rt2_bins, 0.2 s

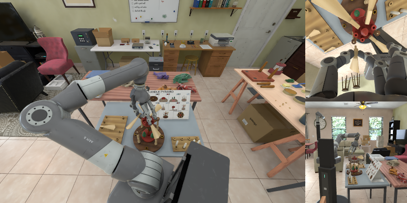R 260 -249 335, -7 24 -97, -100 2 7, 5, tips 0 -16 175, 30 95 176, 0 12 177, -30 94 176. Base. Head -61 44. Camera -20 85 863, 35 -62 -70, -87 -49 0

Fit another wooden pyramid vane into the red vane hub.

0 111 128 115 128 128 117 255 128 128 128 128 128 128 128 128 128 128 128 128 128 128 128 128 128
